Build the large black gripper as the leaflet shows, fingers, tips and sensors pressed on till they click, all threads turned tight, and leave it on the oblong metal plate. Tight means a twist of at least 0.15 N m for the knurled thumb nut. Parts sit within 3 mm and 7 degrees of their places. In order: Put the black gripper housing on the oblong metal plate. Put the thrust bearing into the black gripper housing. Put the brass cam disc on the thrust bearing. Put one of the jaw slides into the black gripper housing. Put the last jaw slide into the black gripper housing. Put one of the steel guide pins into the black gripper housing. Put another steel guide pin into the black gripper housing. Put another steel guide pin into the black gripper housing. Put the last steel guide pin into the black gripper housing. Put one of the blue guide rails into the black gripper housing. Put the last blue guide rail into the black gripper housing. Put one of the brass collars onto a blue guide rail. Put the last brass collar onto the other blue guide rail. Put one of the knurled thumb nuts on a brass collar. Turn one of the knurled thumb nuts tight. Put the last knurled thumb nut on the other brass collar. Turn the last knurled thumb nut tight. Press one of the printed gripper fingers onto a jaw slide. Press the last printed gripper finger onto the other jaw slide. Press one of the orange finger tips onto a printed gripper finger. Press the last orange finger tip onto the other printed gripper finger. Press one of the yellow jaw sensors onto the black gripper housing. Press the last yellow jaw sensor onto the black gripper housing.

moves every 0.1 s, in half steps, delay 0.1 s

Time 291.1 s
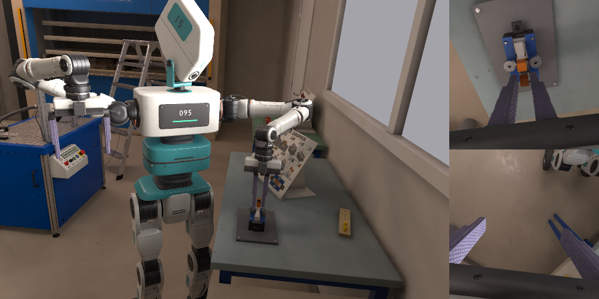C520 R396590477500600500591500542128e336537519 L539644507497598482599500486021e586566578

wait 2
L500480500
L503458500500498500507
L510446500500494500500
L524446501501486502500
L559466504503464500500
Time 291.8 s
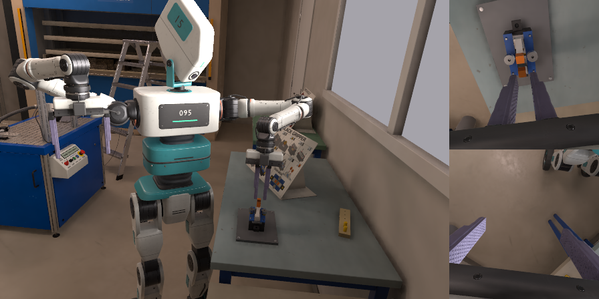C520 R396590477500600500591500542128e336537519 L541633507498598482600501491028e586563581

L595488506507442499500
L616500507508430501500
L622502508507426502500
L623502509507426502500
L623500509507426502500
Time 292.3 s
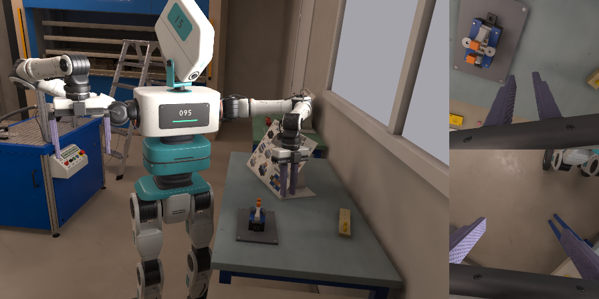C520 R396590477500600500591500542128e336537519 L572632509505599490585501553028e587564588

L622504508505424503500
L622514508505424503500
L620538506504424505500e499506486
L617564506504426505500
L617580506503428503500
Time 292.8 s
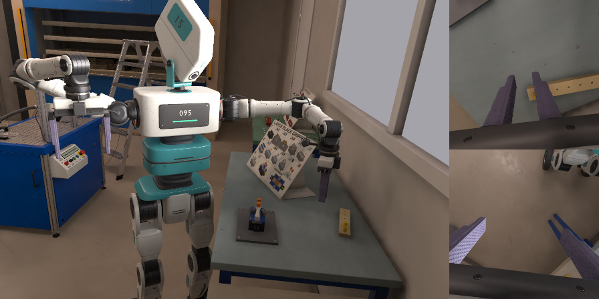C520 R396590477500600500591500542128e336537519 L605639511503600499529500596028e587567585

L613586504500430503500
L592572503500442503500
L565552501498458501500
L534528498499478498500
L513510497
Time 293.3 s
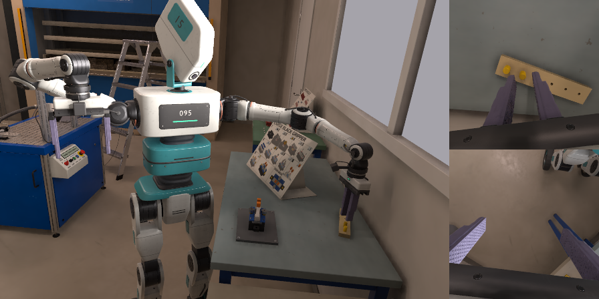C520 R397590477500600500591500542128e336537519 L626656512499600500482499598028e584575573

hold
hold
L499516498
L499530498
L499536498
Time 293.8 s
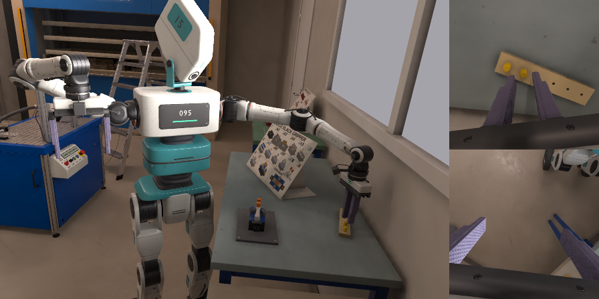C520 R396590477500600500591500542128e336537519 L626659512500600500482500598028e584577572

L502532499
L500520500
hold
hold
L500500500500500500472
hold
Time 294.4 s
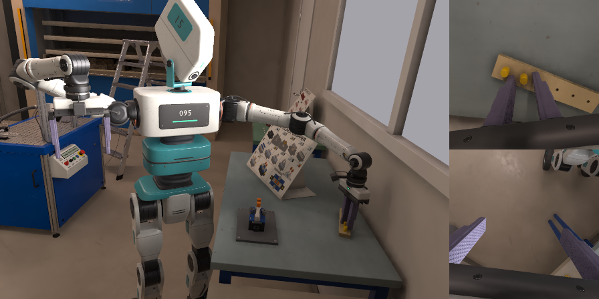C520 R396590477500600500591500542128e336537519 L626663512500600500482500598028e584579571

L500500500
hold
hold
hold
L500476500
L496448501500498500500
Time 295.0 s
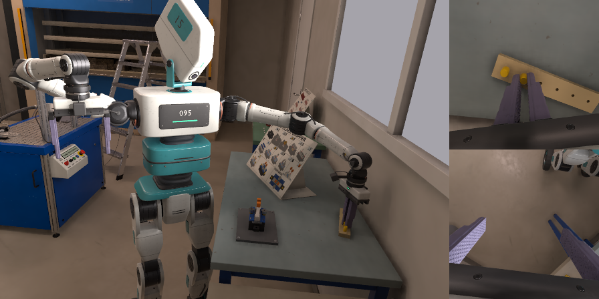C520 R397590477500600500591500542128e336537519 L626663512500600500482500598011e584578571

L470422504500488500500
L438412512500474500500
L407434518500460500500
L384468521501450502500e507476563
L372490523503446503500
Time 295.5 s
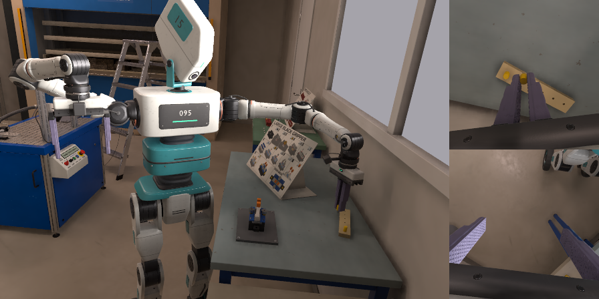C520 R396590477500600500591500542128e336537519 L607644515502600499455501590011e587568587

L368498524501444504500
L365500524501442504500
L365500524500442503500
L365500524500444503500
L367502522501444504500e498490488
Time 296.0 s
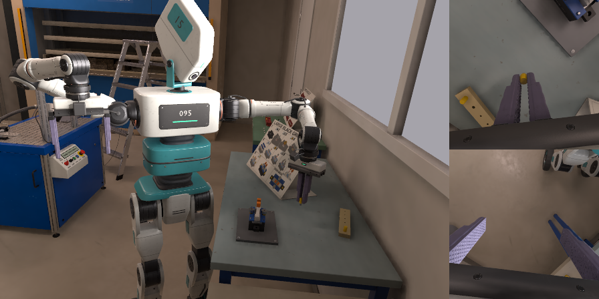C520 R396590477500600500591500542128e336537519 L575644521501600500419501559011e588568595

L367502522501442504500e497492471
L371504521501444502500e500492464
L401520518501460502500
L439538510500476503500
L471548505501488504500
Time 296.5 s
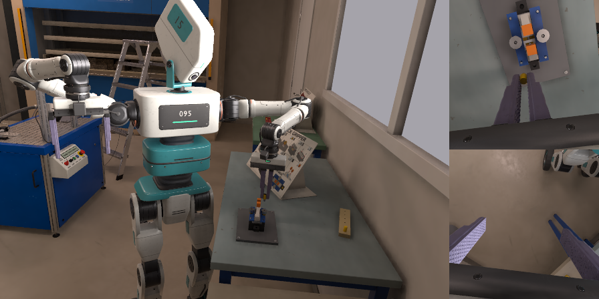C520 R396590477500600500591500542128e336537520 L544646527501600500402501517011e587567586

L491550502
L500534500
L500516500
hold
hold
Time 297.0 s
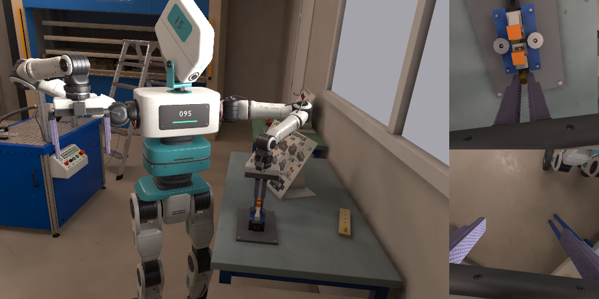C520 R396590477500600500591500542128e336537520 L542655527499600501401499514011e587570585

hold
L499502498
L499504498502498499500
L499506498
L499508498
L500510500
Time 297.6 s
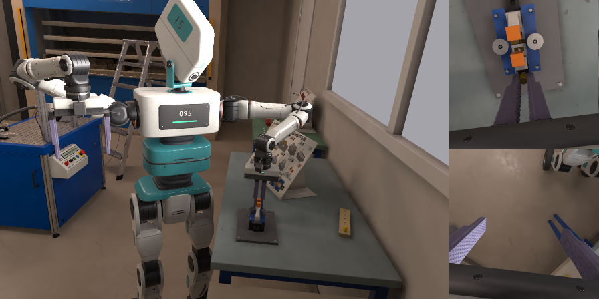C520 R396590477500600500591500542128e336537520 L542656527500600501401500513011e587571583

L500510500
L500510500
L500510500
L500510500
L500510500
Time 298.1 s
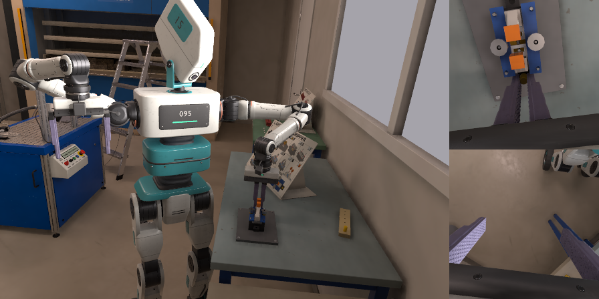C520 R396590477500600500591500542128e336537520 L542659527500600501401500513011e587572583

L500510500
L500514500
L500516500
L500518500
L502520499
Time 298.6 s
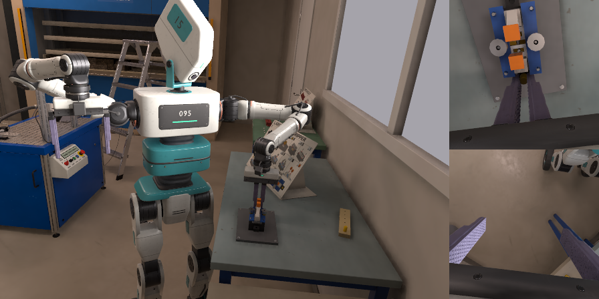C520 R396590477500600500591500542128e336537520 L542659527500600501401500513011e587572583

L502502499
hold
hold
hold
hold
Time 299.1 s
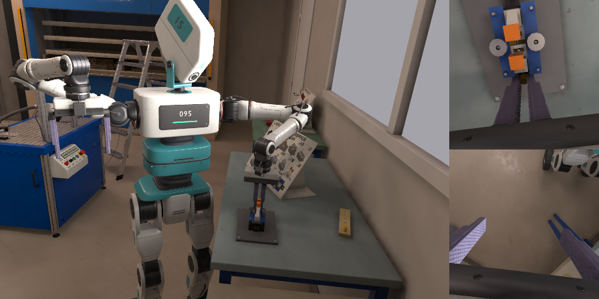C520 R396590477500600500591500542128e336537520 L542659527500600501401500513011e587572583

hold
L500500500
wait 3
L500500500500500500510
L500500500500500500508
hold
hold
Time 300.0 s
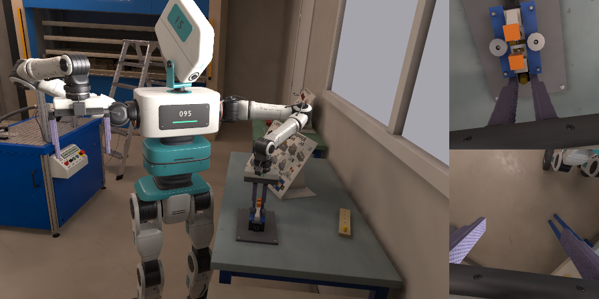C520 R396590477500600500591500542128e336537520 L542659527500600501401500513021e587572583

hold
hold
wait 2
L500476500
L502452499500500500509
L509438495
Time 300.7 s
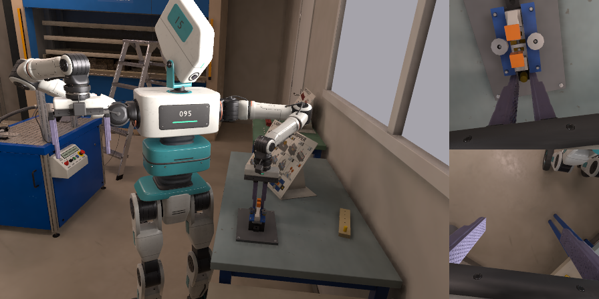C520 R397590477500600500591500542128e336537520 L542654527500600501401500513019e587570584

L525438493502502499500
L565460482502506499500
L601488470501508502500
L623500465501508502500
L629502463499510498500e501500507
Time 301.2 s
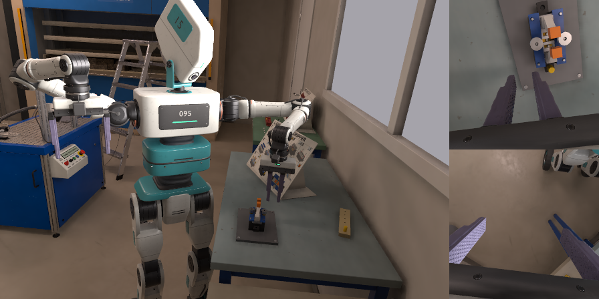C520 R397590477500600500591500542128e336537520 L562645521499600502402499519028e587569590

L629500463499510498500e499496493
L631500462499510498500e498498478
L632502460499510498500e497500467
L631504462497510497500
L623516465497510497500
